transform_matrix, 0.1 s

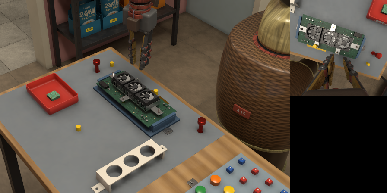R 356 -306 119, 1 0 -100, 26 -97 0, 26. Camera 1139 458 885, -56 -52 -64, -70 71 3
matrix: 0.966 0.257 0.006 0.356 0.257 -0.966 0.004 -0.306 0.007 -0.002 -1.000 0.119; gripper: 0.026

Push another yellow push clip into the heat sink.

matrix: 0.966 0.257 0.002 0.346 0.257 -0.966 -0.005 -0.362 0.001 0.006 -1.000 0.118
